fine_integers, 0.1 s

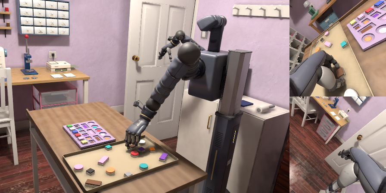R 540 -184 313, 0 0 -100, 100 0 0, 96, tips 15 -12 123, 21 106 124, 4 106 125, -13 107 122, -28 104 102. L 90 600 23, 0 0 -100, -6 -100 0, 20, tips 15 -22 124, 15 -71 125, 6 -43 74, -10 -41 66, -21 -39 60. Camera -648 1389 616, 63 -72 -30, -74 -67 8
54044,-18393,31296,-22214,-22213,5,9600,1493,-1202,12307,2112,10564,12425,394,10632,12533,-1255,10667,12163,-2816,10435,10224,8996,60020,2341,-31369,972,56,2000,1469,-2244,12398,1509,-7144,12529,606,-4343,7405,-979,-4051,6582,-2104,-3865,5978

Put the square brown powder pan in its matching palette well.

54047,-18401,31295,-22227,-22198,3,9600,1492,-1200,12307,2112,10562,12425,393,10631,12533,-1256,10666,12164,-2816,10434,10224,9005,60006,2356,-31368,973,55,1413,1469,-2588,12398,1508,-6752,12528,596,-4362,7437,-984,-4049,6569,-2075,-3860,5985
